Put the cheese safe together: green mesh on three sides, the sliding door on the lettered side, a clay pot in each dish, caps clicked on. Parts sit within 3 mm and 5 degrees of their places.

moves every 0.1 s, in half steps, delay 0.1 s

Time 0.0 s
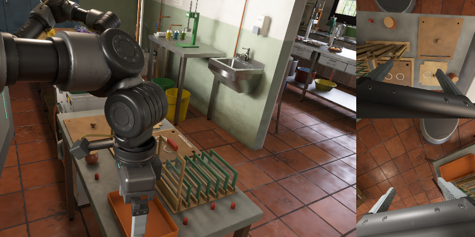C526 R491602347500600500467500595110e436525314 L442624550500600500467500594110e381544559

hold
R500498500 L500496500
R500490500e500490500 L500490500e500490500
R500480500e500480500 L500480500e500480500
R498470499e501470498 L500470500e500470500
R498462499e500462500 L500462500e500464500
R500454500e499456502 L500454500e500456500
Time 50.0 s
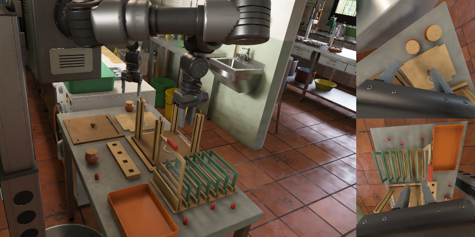C526 R521617471500600500423500436030e544519423 L451662632500600499596500473080e407549627

L493550526501510498500e503548487
L499524504
L503508497
hold
hold
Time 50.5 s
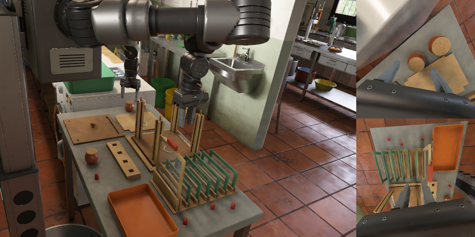C526 R522617471500600500423500436030e544519423 L449673639500600500593500464080e408559625

hold
hold
hold
L500528500
L501558498
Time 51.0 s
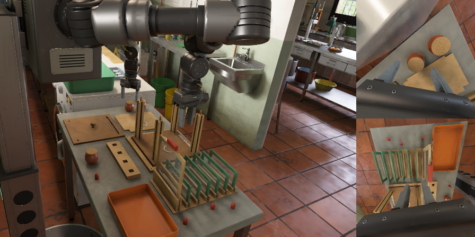C526 R522617471500600500423500436030e544519423 L449673639500600500593500464080e408559625

L501570496
L503558500500500500460
L500536500502500501460
L501514498502500501460
L500502500500500500460
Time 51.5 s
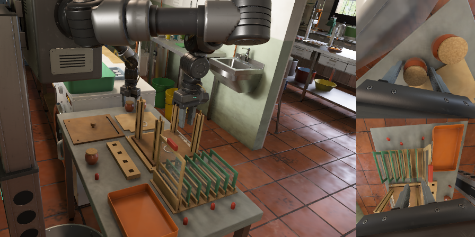C526 R522617471500600500423500436030e544519423 L450687639500600500593500464062e413571618

L500500500500500500490
L500500500500500500490
L500500500500500500490
hold
hold
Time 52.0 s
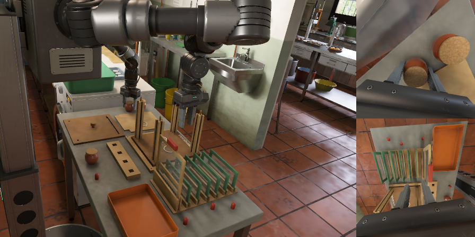C526 R522617471500600500423500436030e544519423 L450687639500600500593500464055e414571618

hold
L504480490
L510458474
L523442440
L532440409
L539442391
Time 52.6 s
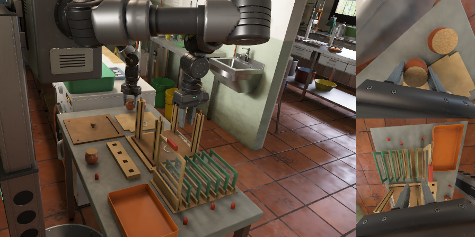C526 R522617471500600500423500436030e544519423 L452680633500600500593500464055e411565621

L542448385e530470497
L547454382e547478486
L550460385499498502500e555486476
L557468383e566498464
L562478387e572504454
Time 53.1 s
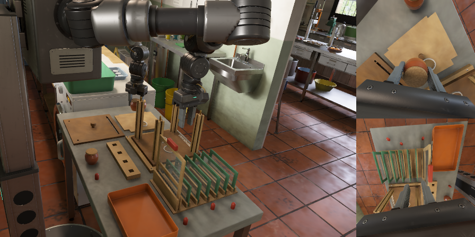C526 R522617471500600500423500436030e544519423 L462668607500600500594500465055e420558620

L570488386e582508439
L576498391
L581508395
L584516401
L587524403
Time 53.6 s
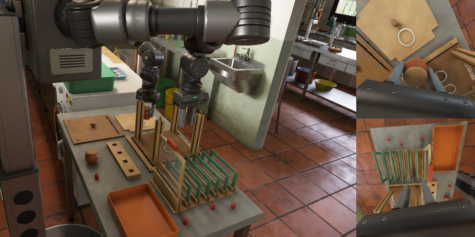C526 R522617471500600500423500436030e544519423 L482665576499600500594501465055e440561603

L583528408500498497500
L571532422
L553532443
L528526471
L511516491
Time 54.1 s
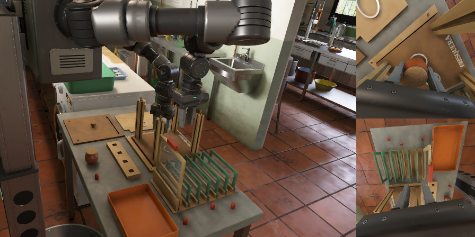C526 R522617471500600500423500436030e544519423 L501673555500600499594500466055e455569577

hold
hold
L499498502
hold
hold
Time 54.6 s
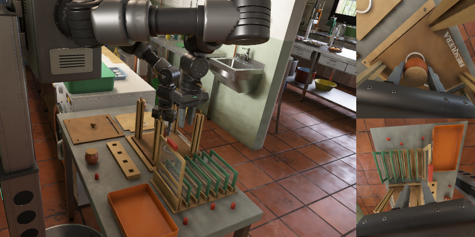C526 R521617471500600500423500436030e544519423 L502675554500600499594500466055e456571574

L499512502
L497522503
L496524502
L497516500
L500512500
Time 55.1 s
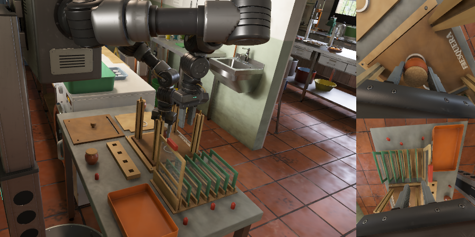C526 R522617471500600500423500436030e544519423 L502679554500600499594500466055e456573572

L500510500
hold
hold
L500502500500500500514
hold
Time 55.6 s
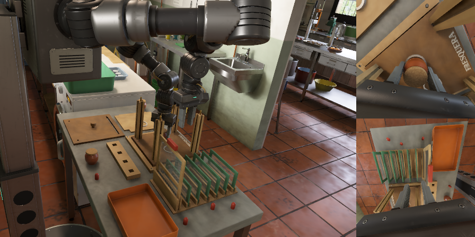C526 R522617471500600500423500436030e544519423 L502681554500600500594500466055e456574570

hold
hold
L499494502
L499468502
L499438502
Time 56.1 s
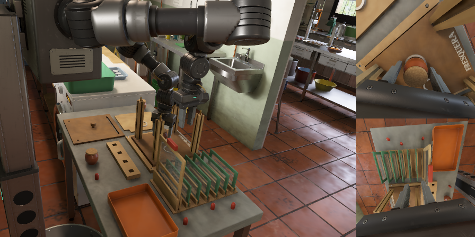C526 R522617471500600500423500436030e544519423 L502680554500600500594500466069e456574570

L497420513e505440552
L488422532502500501500
L472442574504500501500
L459466610507500498511
L449490634508502497500
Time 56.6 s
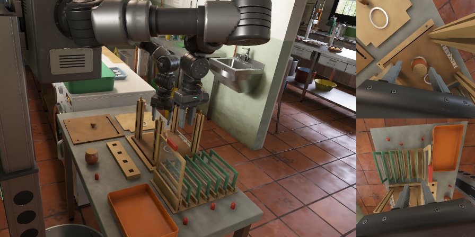C526 R522617471500600500423500436030e544519423 L498663564501600502594500466069e454562585

L448502638508502497500
L448508638510500498500
L451508635510500498500
L451510632511502496500e440488559
L451510635511502496500e440488554
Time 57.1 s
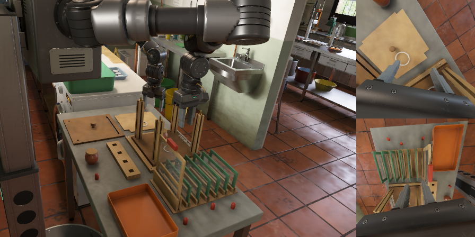C526 R521617471500600500423500436030e544519423 L485664599503599510594500465080e438558606

L450510637511500496500e444492546
L450510637510500495500e445496542
L451512635510500495500
L451516632510500495500
L457522613508500497500e460526515
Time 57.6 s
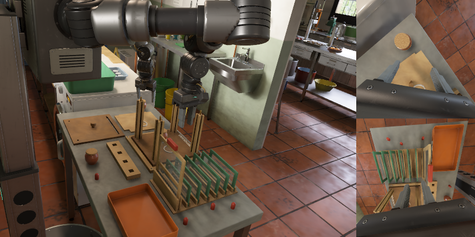C526 R521617471500600500423500436030e544519423 L473667635507598519594500465080e424556618

L466526590e470532503
L482524551504500498500
L494518519
L500508500
L500502497
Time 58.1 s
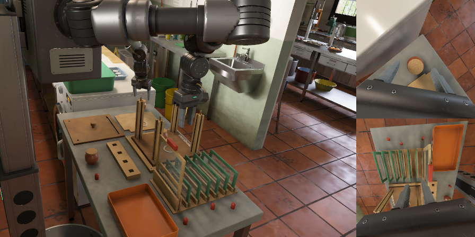C526 R521617471500600500423500436030e544519423 L467672651509597522593500464080e418562619

hold
hold
L500518500
L501536498
L501552496
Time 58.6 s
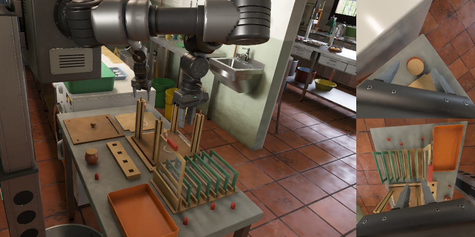C526 R521617471500600500423500436030e544519423 L466675650509597523594500465080e418564619

L501556496
L500548497
L501534498500500500460
L501518498500500500460
L500508500500500500460
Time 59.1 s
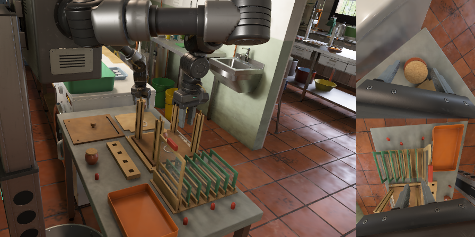C526 R522617471500600500423500436030e544519423 L467686650508597522593500465080e423575611

L500500500500500500460
L499500502500500500460
L500500500500500500490
L499500502500500500490
L500500500500500500490
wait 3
L505480488500502500500
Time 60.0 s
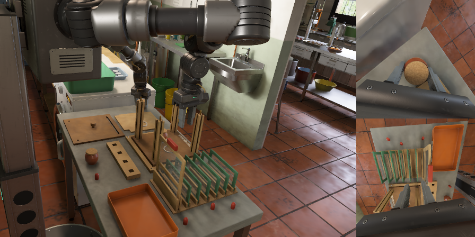C526 R521617471500600500423500436030e544519423 L467687650508597522593500464055e423576609

L512460471500506500500
L528444437500510500500
L537442403500516500500
L546444384500520500500e516450512
L549450378500522500500e535460496
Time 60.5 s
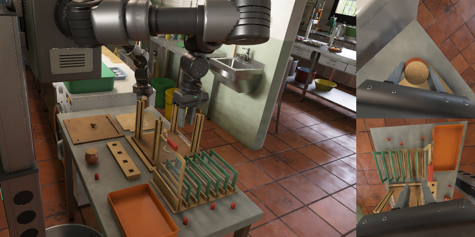C526 R521617471500600500423500436030e544519423 L472677638510597522591500458055e421566616

L550454376499524502500
L551456378499526502500
L551456378499526502500
L550456379500526500500
L549456378500528500500
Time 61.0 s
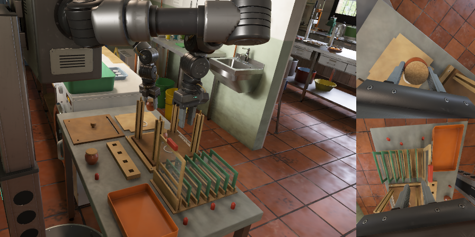C526 R522617471500600500423500436030e544519423 L485665607514597519580500440055e431558612

L550456376500530500500e561478452
L551460375500528500500e568474440
L550466376500528500500e565482435
L550474373499528502500e563492425
L551484372499526502500e560500417
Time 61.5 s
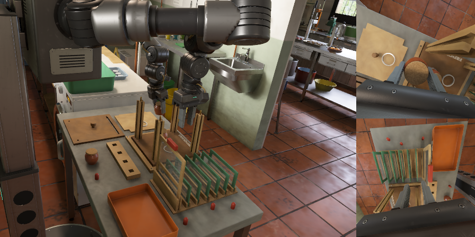C526 R522617471500600500423500436030e544519423 L497655575519597515562501422055e447553599

L551502375500524500500e557512404
L548520375498524499500e551520399
L543550387498522499500e538540395
L539572404500522497500e524562396
L524584436500516497500e502576422
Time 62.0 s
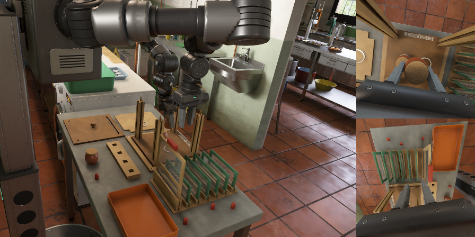C526 R522617471500600500423500436030e544519423 L510658543521597510543500410055e461557574

L512580468500512497500e489574448
L502556491
L499528502500502500500
hold
L499502502500500500500
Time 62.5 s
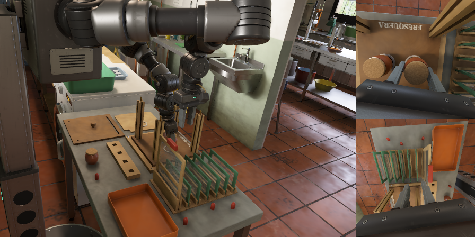C526 R522617471500600500423500436030e544519423 L514674534522597508535500406055e460571561

L500500500
hold
hold
L497510503
L496520502
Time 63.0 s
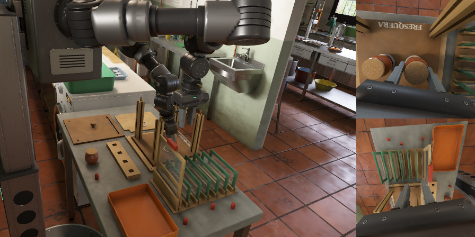C526 R522617471500600500423500436030e544519423 L514675534522597508535500406055e460571561

L497522500e488526495
L500516500
L499514502
L500510500
hold
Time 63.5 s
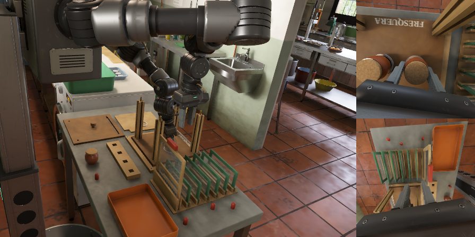C526 R522617471500600500423500436030e544519423 L514680534522597508535500406055e458576559

hold
L498502499500500500514
hold
hold
hold
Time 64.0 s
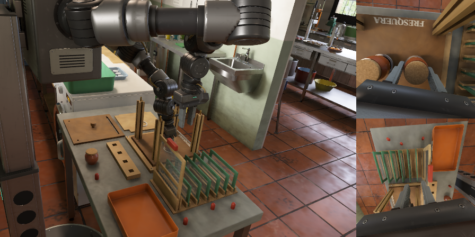C526 R522617471500600500423500436030e544519423 L514680534522597508535500406066e458576559

R504502501 L500494503
R525516508498502499500 L500472503
R549532517495502496500 L500444503
R577550525491506492500 L496420507499494502500
R597564532487508491500e506532566 L487408521499486502500
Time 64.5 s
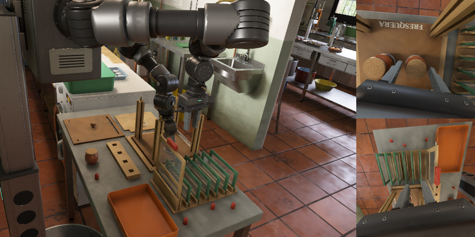C526 R528622473502600498422500437030e544521424 L513673534523597508535500406069e459573562

R606570534484510488500 L472408547499472504500
R609570534483510486500 L458416572496460507476
R607568533482510484500 L449426586495454509500
R607570533482510484500e488572590 L446434589495450509500e478444579
R603578531483510486500e478582598 L445440590493446508500e478426577
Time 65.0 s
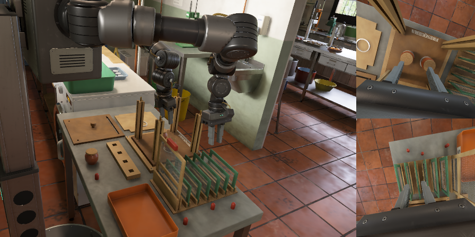C526 R556639482511598483417499444030e545532444 L504651549516598511561499421052e457561580

R593586528484510488500e467590601 L445444590492444509500e471420573
R572580521488506489500e461590588 L444446589492444509500e464432575
R543570514491504492500e460584564 L442448590491442508500e454438571
R520546507 L442446590492442506500e444440573
R506524502 L442446587490444505500e437446572
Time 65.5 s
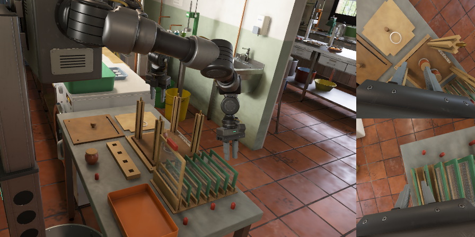C526 R574659487516594471414499450030e537554466 L491637572505599509591499460045e448543600

L443444586490446505500e434440567
R500504497 L445444587492448503500e426446566
L448442590493452502500e418454564
L449448588492458501500e420456552
L457456574493468502500e436454537
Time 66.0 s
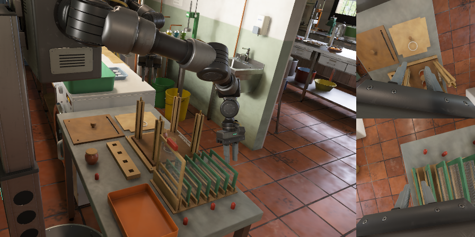C526 R574661487517594471414500449030e535558469 L477623595500600503600500504045e430530617

L469468550496480502500e457466521
L485484524e477484511
L496494505500498500500
hold
R500500500 L502500501
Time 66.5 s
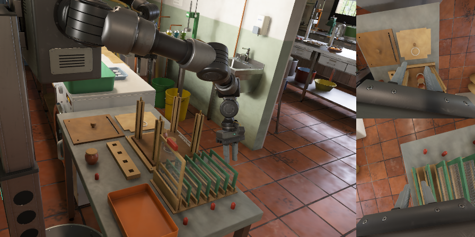C526 R574661487517594471414500449030e535558469 L471617603500600500599500517045e420523623

hold
hold
L498500499
R498500499
hold
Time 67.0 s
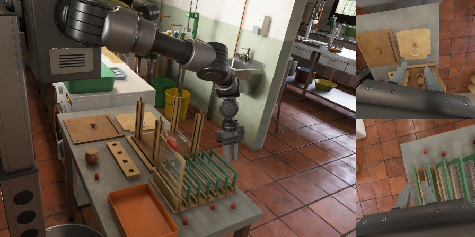C526 R574661487517594471414500449030e535558469 L471617604500600500599500517045e420523623

hold
hold
R498516499
R498532499
R498536499
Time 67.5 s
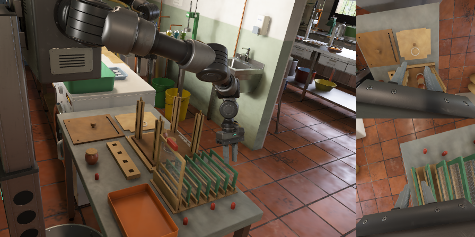C526 R574663487517594471414500449030e534558469 L471617604500600500599500517045e420523623

R500530500501500498470
R500518500
R500508500
hold
hold
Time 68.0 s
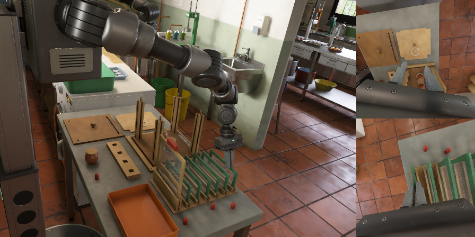C526 R574668487518594471414501450006e532564471 L471617604500600500599500517045e420523623

hold
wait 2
R500476500
R499448502
R493414505499490502500
R487392512499480502500
